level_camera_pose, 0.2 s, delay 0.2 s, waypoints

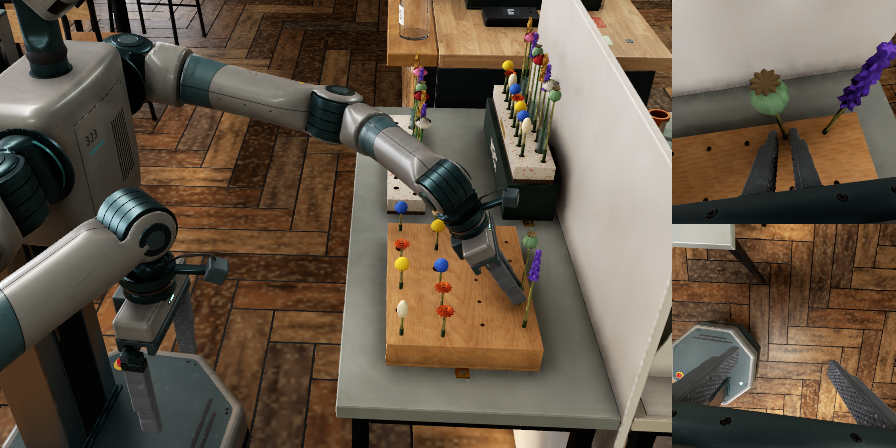R -231 740 671, 0 100 0, -17 0 -99, 128. L 308 855 979, 54 84 -4, -7 0 -100, 17. Base. Camera 926, -1 58 81, 100 1 0
R442685418500600500483500401128 L577714495554584496493500400017 B500500500

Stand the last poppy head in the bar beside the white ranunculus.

L578716495555584496493500400017
